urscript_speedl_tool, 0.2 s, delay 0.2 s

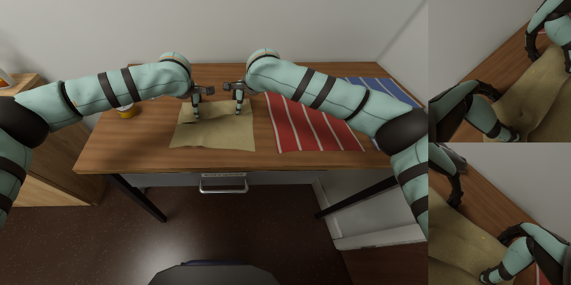R 77 388 445, -14 99 -4, 0 4 100, 62, tips 12 2 105, 18 76 105, 3 77 105. L -54 388 429, 14 99 -4, 0 -4 -100, 66, tips 13 0 105, 18 -79 105, 3 -79 105. Base. Head 0 39. Camera 525, 0 81 59, 100 0 0

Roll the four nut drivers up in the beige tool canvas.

speedl(in_tool([-0.001, 0.003, 0.003, 0.00, 0.00, 0.00]), a=5) # right
rq_move(104) # right
set_thumb([-0.003, 0.014, 0.000]) # right
set_index([0.000, -0.014, 0.000]) # right
set_middle([0.000, -0.013, 0.000]) # right
speedl(in_tool([0.000, -0.009, -0.003, 0.00, 0.00, 0.00]), a=5) # left
rq_move(82) # left
set_thumb([0.001, -0.026, 0.000]) # left
set_index([0.000, 0.024, 0.000]) # left
set_middle([0.000, 0.017, 0.000]) # left
set_base([0.000, 0.000, 0.00])
set_head([0.00, 0.00])
